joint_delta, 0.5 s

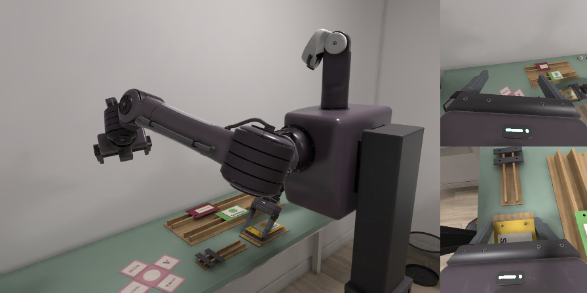R joints 54 47 -87 116 -42 -10 -129, 349 11 34, 0 63 -78, 100 -1 0, 90. L joints 70 132 -55 120 -38 37 -82, 400 471 420, 78 -29 -56, -30 -95 8, 110. Torso joints 791. Base. Camera -410 780 648, 76 -61 -25, -63 -77 -3

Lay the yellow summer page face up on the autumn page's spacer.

R500498499499500499501515 B500500500
